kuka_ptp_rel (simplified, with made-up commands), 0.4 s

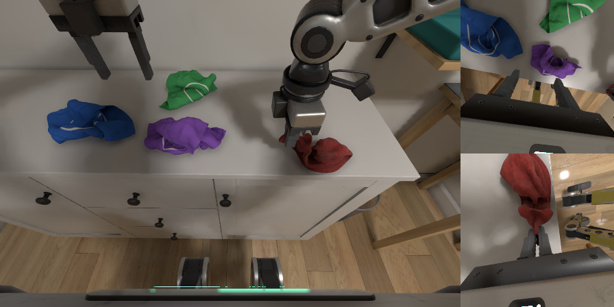R joints 129 24 -134 116 114 -59 161, 374 -127 864, 0 -8 -100, -100 0 0, 8. L joints 123 43 -109 100 114 -90 52, 434 190 982, 0 0 -100, -2 -100 0, 70. Torso joints 312. Base. Head 0 54. Camera 113 0 1175, 58 0 -81, 0 -100 0

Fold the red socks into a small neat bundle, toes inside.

R: PTP_REL {A1 -0.49, A2 15.62, A3 2.82, A4 3.63, A5 -1.28, A6 -0.59, A7 -8.94}
R: GRIP(6.6)
